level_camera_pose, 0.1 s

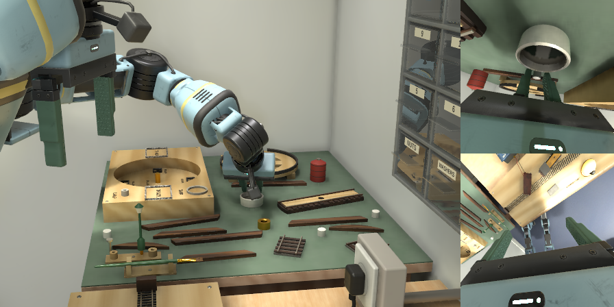R -173 197 658, 0 100 0, -25 0 -97, 110. L 48 500 1281, 9 74 66, -99 0 13, 24. Base. Camera 1316, 0 31 95, 100 0 0
R457549414500600500475500403110 L512625570509574566401500513024 B500500500

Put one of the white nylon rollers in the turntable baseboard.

L512625570509574566401500513012
